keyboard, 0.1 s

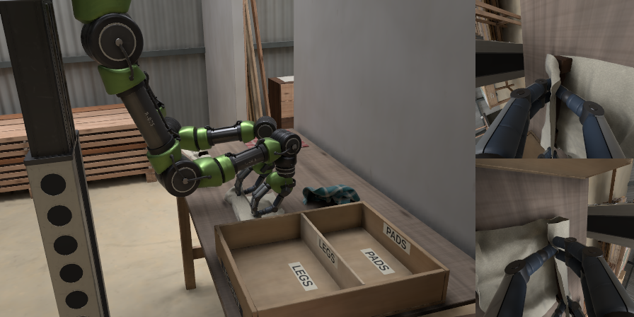R 34 634 1219, -64 76 -15, -74 -65 -16, 0, tips 0 -6 145, 12 5 147, -12 5 147. L -17 635 1378, -64 75 -15, 73 66 18, 0, tips 0 7 146, 12 -3 148, -12 -5 148. Base. Camera 685, -2 35 94, 100 4 0

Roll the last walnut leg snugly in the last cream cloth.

L> d2
